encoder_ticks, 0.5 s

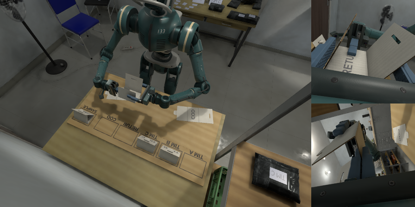R joints 25 29 -31 92 123 -62 10, 452 -34 220, 1 100 1, 0 1 -100, 1. L joints 28 34 -35 102 124 -54 -72, 434 22 266, 1 -100 0, -100 -1 1, 96. Torso joints 454. Base. Camera 896 394 1050, -47 -23 -85, -43 90 0
2331,2382,1695,3092,3452,1345,2157,1,2368,2439,1649,3204,3462,1429,1230,96,454,0,0,2048

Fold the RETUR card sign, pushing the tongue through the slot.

2332,2386,1692,3095,3448,1349,2162,0,2373,2446,1651,3222,3459,1433,1250,61,454,0,0,2048
